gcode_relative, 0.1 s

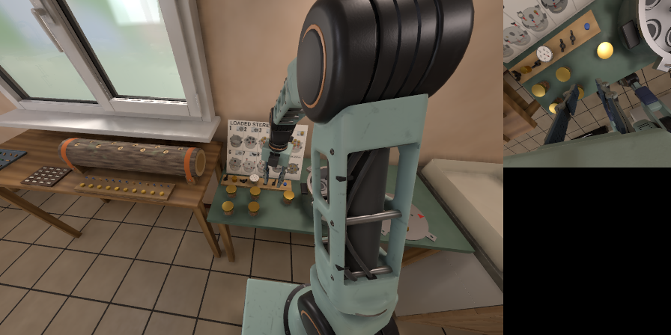R 454 103 194, 0 0 -100, -28 -96 0, 42. Base. Camera 1 143 724, 70 7 -71, 11 -99 0

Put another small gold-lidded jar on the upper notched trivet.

G91 G1 X1.4 Y-3.4 Z-1.0 A0.0 B0.0 C-1.5 S42.0
